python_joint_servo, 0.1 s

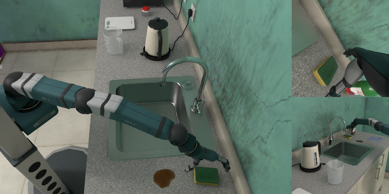R joints 71 77 24 33 -29, 335 -791 983, -20 -30 -93, 67 -74 9, 96, tips 15 -30 112, 21 124 113, 5 124 114. Torso joints 679. Camera -100 -832 1861, 50 41 -76, 64 -77 1
arm.servo_j([1.232, 1.344, 0.418, 0.574, -0.506])
arm.gripper.move(0.096)
arm.move_thumb(0.015, -0.030, 0.112)
arm.move_index(0.021, 0.124, 0.113)
arm.move_middle(0.005, 0.124, 0.114)
torso.move(0.679)

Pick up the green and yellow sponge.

arm.servo_j([1.235, 1.391, 0.406, 0.537, -0.513])
arm.move_thumb(0.015, -0.027, 0.114)
arm.move_index(0.022, 0.119, 0.117)
arm.move_middle(0.005, 0.119, 0.118)
